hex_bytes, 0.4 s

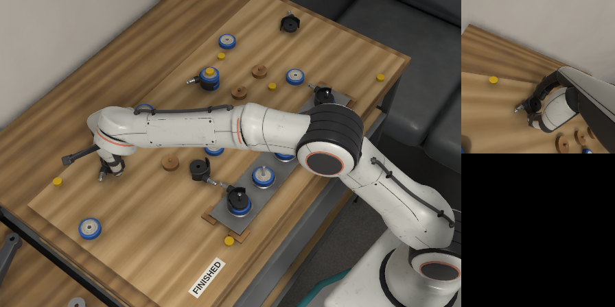R -292 1145 798, 0 100 0, -40 0 92, 51, tips 22 30 176, 33 101 178, 9 103 178, -14 57 94, -30 56 85. Base. Camera 1190, 0 82 58, 100 1 0

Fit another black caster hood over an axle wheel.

7F57FF82D800800800B177FD81C8038017C78018007BF800800800800800800800800800800
